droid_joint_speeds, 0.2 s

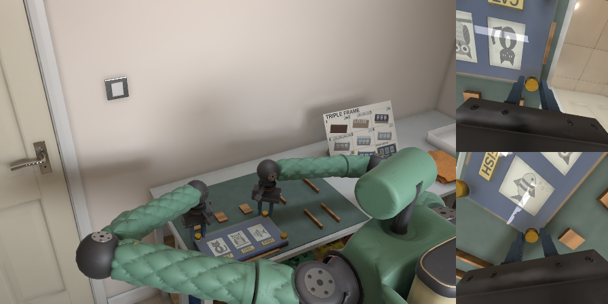R joints 75 30 -78 114 -101 99 124, 653 5 61, 0 0 -100, 67 74 0, 32. L joints 109 59 -119 120 92 -75 -126, 658 306 58, -1 0 -100, 7 100 0, 32. Torso joints 504. Base. Camera -443 774 1188, 75 -40 -53, -47 -88 1

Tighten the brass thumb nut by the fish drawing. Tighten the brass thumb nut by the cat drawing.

[0.09, 0.02, -0.12, 0.01, 0.04, -0.11, -1.98, 0.64, 0.01, -0.01, -0.03, 0.00, -0.01, 0.01, 2.04, 0.64, 0.005, 0.000, 0.000, 0.00]
